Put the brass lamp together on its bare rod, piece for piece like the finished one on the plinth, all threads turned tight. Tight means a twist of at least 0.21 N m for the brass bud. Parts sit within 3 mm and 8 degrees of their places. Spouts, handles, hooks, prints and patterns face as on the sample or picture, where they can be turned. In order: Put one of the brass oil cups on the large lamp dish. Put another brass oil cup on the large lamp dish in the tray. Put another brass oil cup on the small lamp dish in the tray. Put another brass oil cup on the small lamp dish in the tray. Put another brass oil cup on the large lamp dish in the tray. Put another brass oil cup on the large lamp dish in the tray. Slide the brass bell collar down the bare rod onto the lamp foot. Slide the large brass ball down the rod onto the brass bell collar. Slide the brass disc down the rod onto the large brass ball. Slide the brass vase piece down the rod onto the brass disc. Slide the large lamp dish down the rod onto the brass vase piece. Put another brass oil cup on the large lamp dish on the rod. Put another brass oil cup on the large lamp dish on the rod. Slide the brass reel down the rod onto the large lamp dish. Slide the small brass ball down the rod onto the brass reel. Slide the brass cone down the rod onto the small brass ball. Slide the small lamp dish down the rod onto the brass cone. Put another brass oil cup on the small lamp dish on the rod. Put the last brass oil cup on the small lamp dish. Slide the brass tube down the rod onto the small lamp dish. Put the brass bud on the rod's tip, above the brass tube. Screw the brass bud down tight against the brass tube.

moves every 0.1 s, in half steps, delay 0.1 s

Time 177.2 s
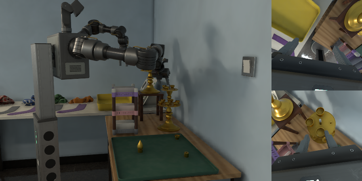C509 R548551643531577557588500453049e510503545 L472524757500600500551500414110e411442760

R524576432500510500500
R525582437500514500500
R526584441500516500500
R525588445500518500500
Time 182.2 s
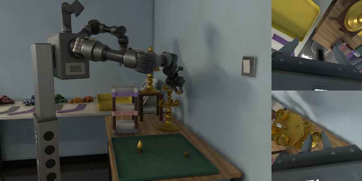C509 R570557638537576553582500443030e512505551 L472524757500600500551500414110e411442760

R481464570500488500500
R486490548500492500500
R493508525500494500500e505498518
R497512510
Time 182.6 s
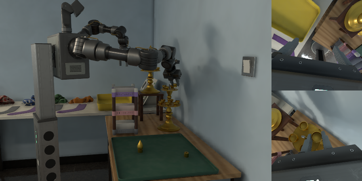C509 R566551651533577555586500450030e514504559 L472524758500600500551500414110e410442760

R499506502
hold
hold
R498504499
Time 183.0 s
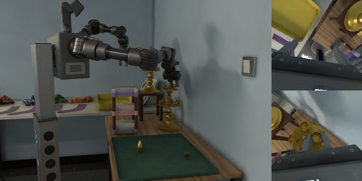C509 R566553651532577556587500451030e514504559 L472524757500600500551500414110e411442760

R498510499
R498514499
R498512499
R499510498
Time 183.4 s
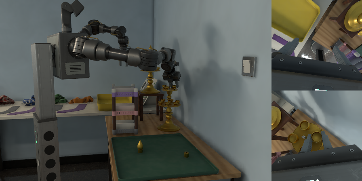C509 R566554651532576556587500451030e514505559 L472524757500600500551500414110e411442760

hold
hold
hold
R500500500500500500512
hold
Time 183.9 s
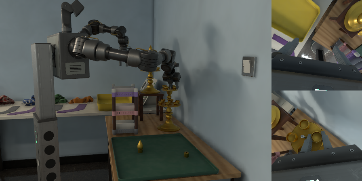C509 R566556651532576556587500451030e514506559 L472524758500600500551500414110e411442760

hold
hold
R494490492
R488472478
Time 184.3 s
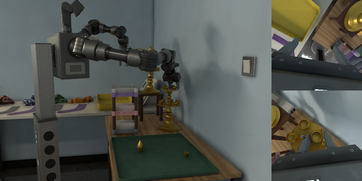C509 R566556651532576556587500451042e514506559 L472524757500600500551500414110e411442760

R482460455500502500500
R479460431
R485484416500502500500
R497520412500504500500
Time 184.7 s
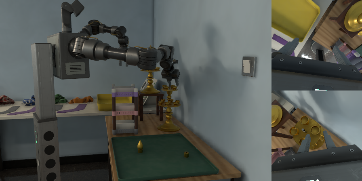C509 R563549642533577555586500450042e512502550 L472524758500600500551500414110e411442760

R507554414499506502500
R511570420500508500500
R514576419500510500500
R509574415500512500500
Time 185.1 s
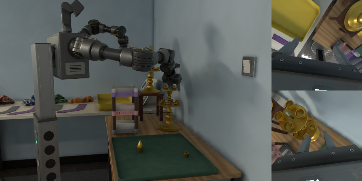C509 R563558624535577554584500446042e505505536 L472524757500600500551500414110e410442760

R505568412500514500500
R503564407500516500500
R501562404500518500500e462494451
R499560404500518500500
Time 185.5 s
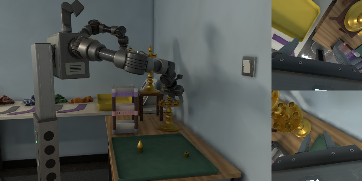C509 R565573605540577550578500438042e497507525 L472524757500600500551500414110e410442760

R497556403500518500500
R495556403500520500500
R498554401501520498500
R500554402501520498500
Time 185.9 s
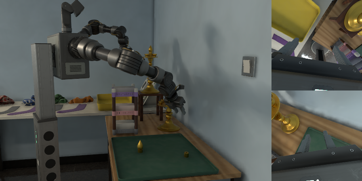C509 R565587582547577543568500426042e488506515 L472524757500600500551500414110e410442760

R500554402500520500500
R500556402500520500500
R502556402500518500500
R502556401500518500500
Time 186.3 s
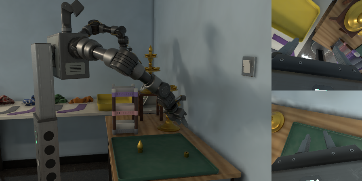C509 R565597563553577537558500418042e484506512 L472524757500600500551500414110e410442760

R503560405500518500500
R504566416500516500500
R504564438500512500500
R501554463498508499500
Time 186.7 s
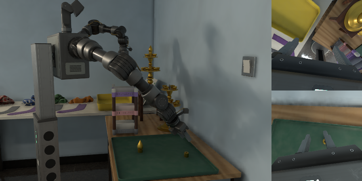C509 R565610544556577531547501412042e483512513 L472524757500600500551500414110e410442760

R499538483
hold
hold
hold
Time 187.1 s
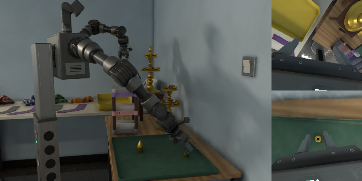C509 R566618538558577528544500410042e483518515 L472524757500600500551500414110e410442760

R500500500
R500504500
R498516501
R496528501
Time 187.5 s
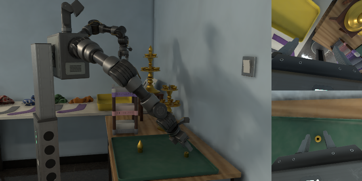C509 R566619538558577528544500410042e483518515 L472524757500600500551500414110e411442760

R498530501e506522516
R500524500e506518514
R500512500e504510507
hold
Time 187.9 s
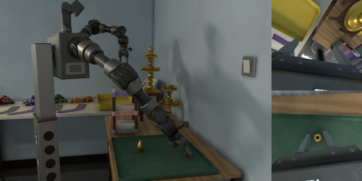C509 R565624539558577528544500410042e484522518 L472524757500600500551500414110e411442760

hold
R500498500500500500460
R500500500500500500460
R500500500500500500460
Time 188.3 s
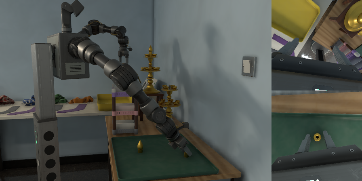C509 R565625538558577528544500410038e484523518 L472524757500600500551500414110e410442760

R499500502500500500470
hold
hold
R500496500
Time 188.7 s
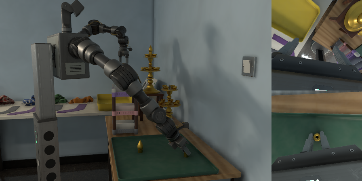C509 R565625539558577528544500410022e484523518 L472524757500600500551500414110e410442760

R501474504
R503450511500496500500
R505428533500488500500
R508422559500478500500
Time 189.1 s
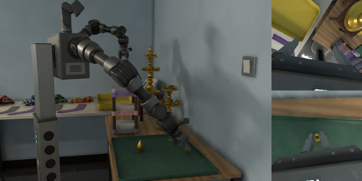C509 R566618540557577529546500411022e484518516 L472524757500600500551500414110e411442760

R512426581500470500500
R514438594502466501500
R514448600502464501500
R513452604500464500500
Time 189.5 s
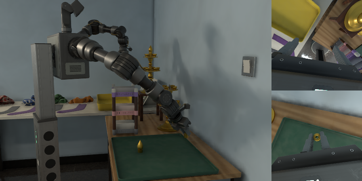C509 R568602561548576543567500426022e487510516 L472524757500600500551500414110e410442760

R510450601500466500500
R505446602500466500500
R502442599500468500500
R501438596500470500500
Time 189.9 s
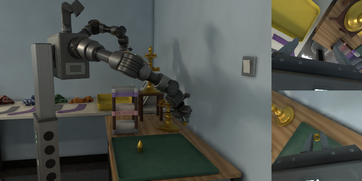C509 R570591582536576553583500444022e493509522 L472524757500600500551500414110e411442760

R497434593499470502500e537482538
R496434591499472502500e536478540
R494430590500474500500
R492432589500474500500
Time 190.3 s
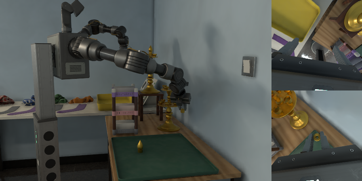C509 R569579599526577559592500460022e499506528 L472524757500600500551500414110e411442760

R490430589500476500500
R488432588500476500500
R486434588500476500500
R486434590500478500500
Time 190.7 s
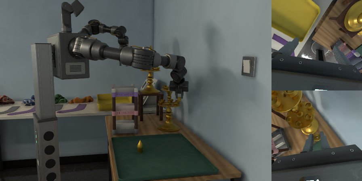C509 R567564618515577562597500478022e506503537 L472524757500600500551500414110e411442760

R482434590500478500500
R480436590500480500500
R477436591502480501500
R473440590502482501500e524466566
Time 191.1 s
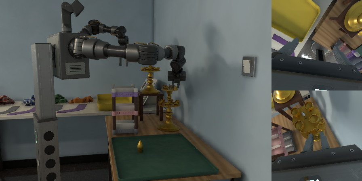C509 R563550637505577564600500493022e512497550 L472524757500600500551500414110e411442760

R474450586500482500500e520464566
R476462581500484500500
R481488557500488500500
R490504535500494500500
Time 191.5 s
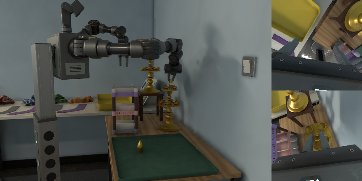C509 R558541655497576564600500506022e517491565 L472524758500600500551500414110e411442760

R496510513
R499504502
hold
hold
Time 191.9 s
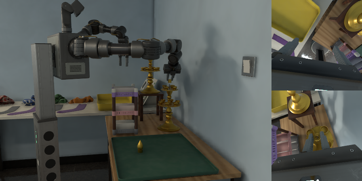C509 R557543658495577564600500507022e518491569 L472524757500600500551500414110e410442760

R499508502
R499518504
R499524502
R500526500
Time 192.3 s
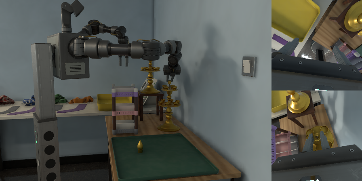C509 R557545658495577564600500507022e518492569 L472524758500600500551500414110e410442760

R500532500
R498534499
R498530499
R500522500
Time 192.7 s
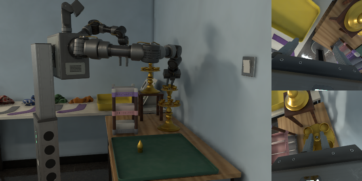C509 R557552658495577564600500507022e517496569 L472524757500600500551500414110e410442760

R500512500
hold
hold
R498500499500500500510
R500500500500500500505
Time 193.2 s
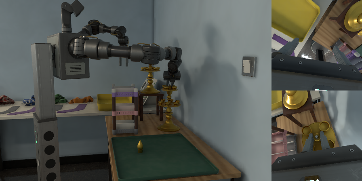C509 R557554658496577564600500507022e517498569 L472524757500600500551500414110e410442760

hold
hold
hold
hold
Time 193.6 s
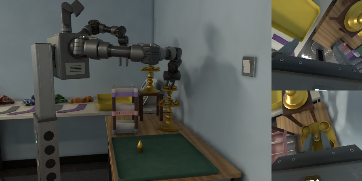C509 R557554658496577564600500507027e517498569 L472524757500600500551500414110e410442760

R499496498
R499480481500498500500
R501466461500496500522
R501466434498490499500
R498480414496480499500
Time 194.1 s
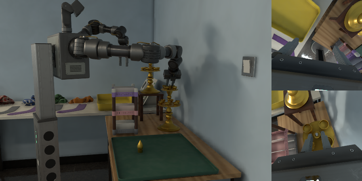C509 R557551654495577564600500508030e517496566 L472524758500600500551500414110e410442760

R498512408496472501500
R496546415494466500500
R492570427492462498500
R487578431490462497500
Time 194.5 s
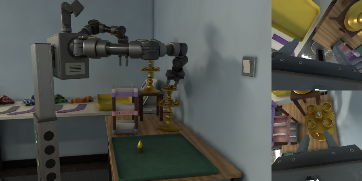C509 R557552636484579560596500527049e516492561 L472524757500600500551500414110e410442760

R481576430489462495500e503494518
R476568426490464493500e501494502
R469562420488466492500e499500489
R466558419486466492500
